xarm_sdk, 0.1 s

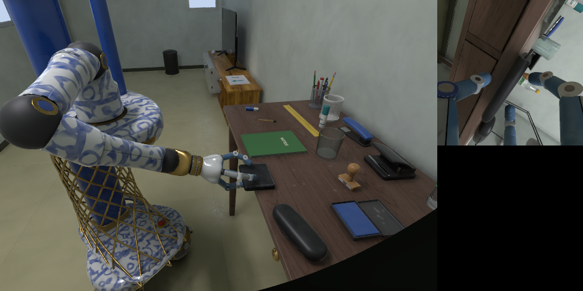R 520 168 18, 71 64 -29, 22 19 96, 62, tips 0 -40 146, 33 19 147, -34 19 147. Camera 800 -343 501, -51 67 -55, 80 60 -1
arm.set_servo_cartesian([520.2, 168.1, 18.1, 106.9, -0.4, 132.0])
arm.set_gripper_position(370)
arm.move_thumb(0.0, -39.5, 146.3)
arm.move_index(33.4, 19.4, 146.9)
arm.move_middle(-33.6, 19.2, 146.6)

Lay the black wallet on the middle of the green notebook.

arm.set_servo_cartesian([520.2, 168.0, 18.0, 106.9, -0.4, 132.0])
arm.set_gripper_position(300)
arm.move_thumb(0.0, -31.5, 146.3)
arm.move_index(25.9, 14.9, 146.9)
arm.move_middle(-26.1, 15.2, 146.6)
